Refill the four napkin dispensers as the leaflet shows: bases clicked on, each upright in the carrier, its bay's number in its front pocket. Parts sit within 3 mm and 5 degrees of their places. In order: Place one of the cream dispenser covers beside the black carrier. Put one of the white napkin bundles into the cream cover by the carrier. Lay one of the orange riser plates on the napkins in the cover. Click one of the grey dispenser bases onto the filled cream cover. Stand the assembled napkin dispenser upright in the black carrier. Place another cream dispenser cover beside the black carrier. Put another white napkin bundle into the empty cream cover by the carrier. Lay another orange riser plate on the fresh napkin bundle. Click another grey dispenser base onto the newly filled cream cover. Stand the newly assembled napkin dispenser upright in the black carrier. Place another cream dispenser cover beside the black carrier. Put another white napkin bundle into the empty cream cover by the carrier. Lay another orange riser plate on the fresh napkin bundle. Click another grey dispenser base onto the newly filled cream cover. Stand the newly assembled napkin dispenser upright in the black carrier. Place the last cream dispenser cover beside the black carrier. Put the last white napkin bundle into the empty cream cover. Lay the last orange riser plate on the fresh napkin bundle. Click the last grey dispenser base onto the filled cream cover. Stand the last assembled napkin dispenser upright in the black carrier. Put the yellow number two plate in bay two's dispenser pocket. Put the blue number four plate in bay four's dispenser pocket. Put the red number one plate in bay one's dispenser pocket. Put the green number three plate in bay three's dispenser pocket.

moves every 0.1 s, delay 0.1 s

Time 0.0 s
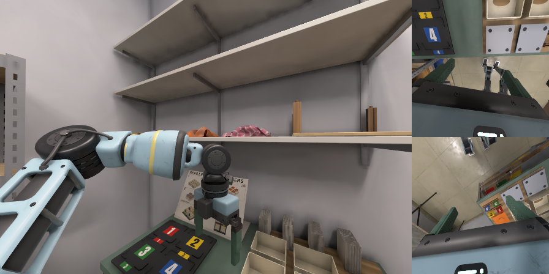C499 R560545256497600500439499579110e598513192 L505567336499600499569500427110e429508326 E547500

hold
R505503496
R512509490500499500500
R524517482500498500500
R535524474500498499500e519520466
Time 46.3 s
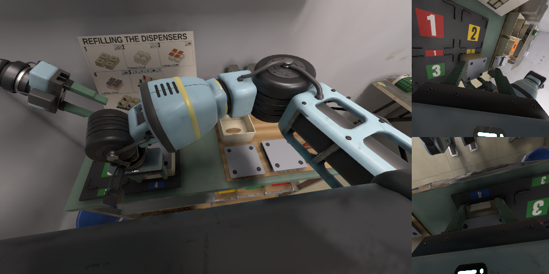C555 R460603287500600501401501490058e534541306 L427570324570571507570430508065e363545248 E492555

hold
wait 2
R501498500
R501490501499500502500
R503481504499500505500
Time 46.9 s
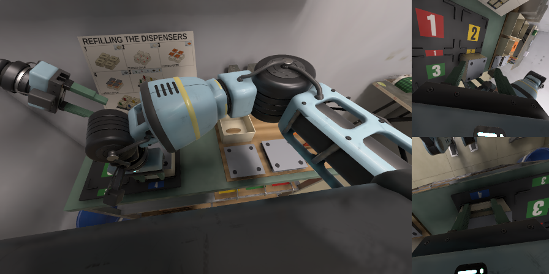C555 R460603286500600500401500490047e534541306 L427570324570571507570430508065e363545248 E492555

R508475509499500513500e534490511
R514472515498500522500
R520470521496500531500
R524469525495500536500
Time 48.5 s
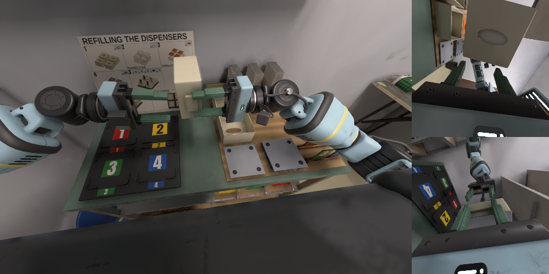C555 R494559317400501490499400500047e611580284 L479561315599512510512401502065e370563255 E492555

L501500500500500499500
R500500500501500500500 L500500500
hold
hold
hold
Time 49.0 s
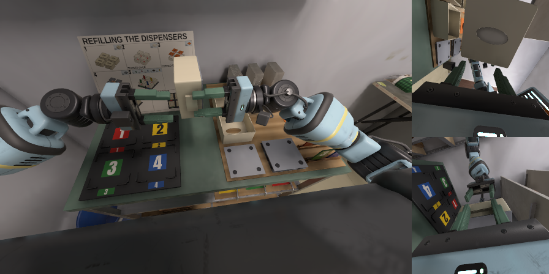C555 R493559317400501490499400500047e611581283 L480561315599510510510401502065e371565255 E492555

L512497499501500495500
L523495499501500490500
L527497501501500492500e518523511
L524499502501500496500
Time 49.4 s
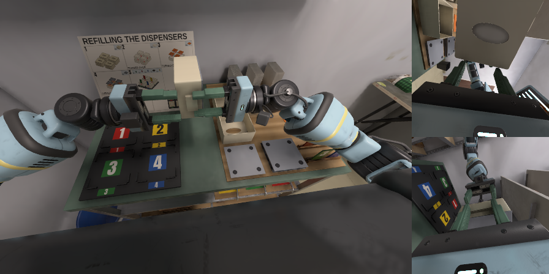C555 R493559317400501490499400500047e611581283 L486559314599502510502400501065e374569257 E492555

L516499503
L508500503
hold
L500500501
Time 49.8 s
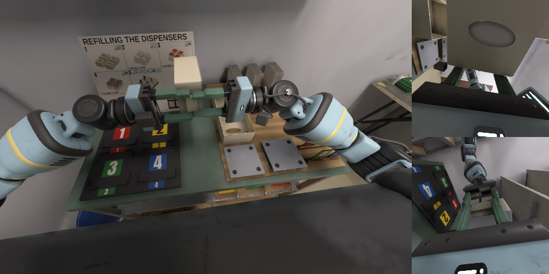C555 R493560317400501491499400500047e611581283 L492559315600500510500400501065e379573261 E492555

L500501501500499500465
hold
L500500500
hold
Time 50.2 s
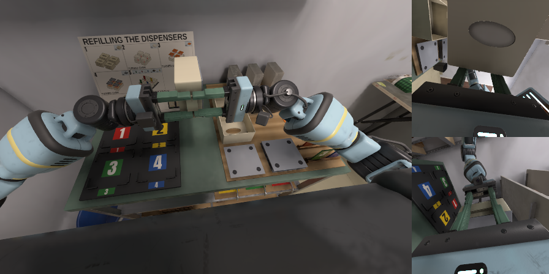C555 R494560317400501491499400500047e611581283 L492560316599500511499400501047e379573262 E492555

hold
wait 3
R500500499500499500517
hold
hold
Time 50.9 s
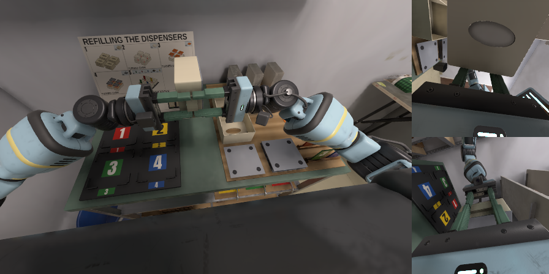C555 R493559317400501490499400500055e611581283 L492560316599500511500400501046e379573261 E492555

hold
R506500500
R518500500
R527503502501500497460 L495503500500501504500
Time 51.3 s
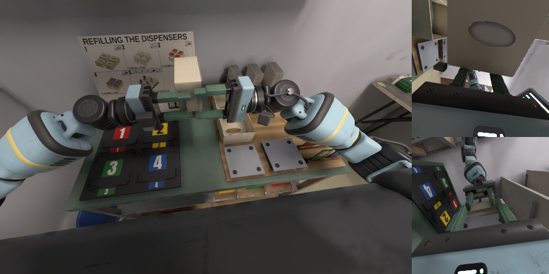C555 R495559317401501490499400500064e611581283 L492560316599500511500400501046e379573261 E492555

R529508504501500491460 L485509500499501510500
R523515507503500481460 L469518501498500520500
R513526512504500469470 L453528501497500530500
R508533517505500460500 L441533502496500537500
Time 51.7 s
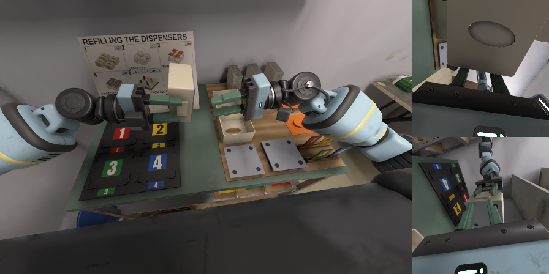C555 R506564319403521490479402497022e619574280 L483566316597522510521402504046e374565260 E492555

R508536520506500455500 L435535502496500539500e485458489
R510536521506500453500 L434535502496500540500e490464492
R512535521506500454500 L434534501496500540500e497473499
R513532521506500455500e456466533 L433533501495500540500e500479502
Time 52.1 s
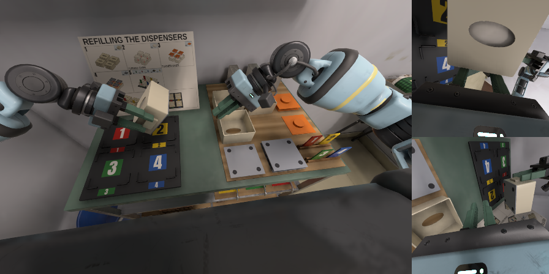C555 R510580327436577493424436492014e613557293 L455581317569572507571431509046e367547255 E492555

R513529520506500455500 L431532501495501540500e503483506
R511522516506500462500 L435528501496501538500e505487508
R508516511504500473500 L443525501496501534500e505492508
R505509506502500484500 L458521501497501526500e505496508
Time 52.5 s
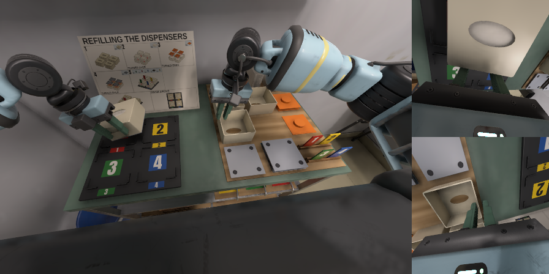C555 R516590335490600500401490490014e594545305 L427594318519598501597481512046e368540257 E492555

L477520500499501515500
L491515500500501506500
R499500499
L501501500
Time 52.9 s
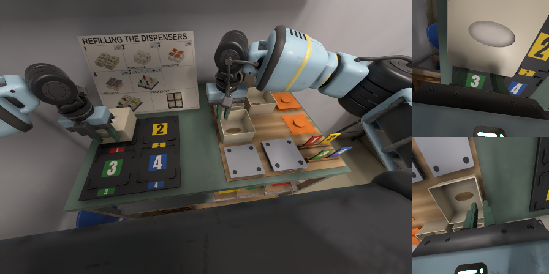C555 R517592336500600500400500490014e588543307 L417601318500600499599500511046e369540259 E492555

L501500500
hold
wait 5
L501499500
hold
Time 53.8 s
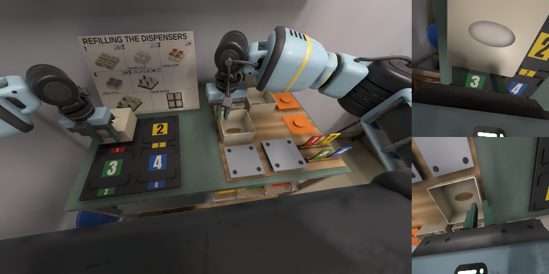C555 R516592336499600500401500490014e588543307 L417601318500600499599500511046e369540259 E492555

hold
hold
R500510500500500499500 L500504500502500501500
R500519500 L500509499
R499522500 L499510499501499501500
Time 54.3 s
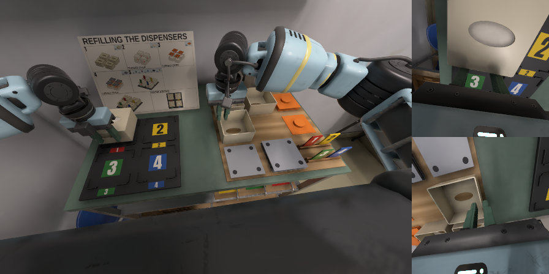C555 R516593336500600500401500490014e588543307 L418602318500600500599500511046e369540259 E492555

R500518500 L500506500501499500516
R500512500
R500508500500500500486 L500499500
R500504500 L500491499
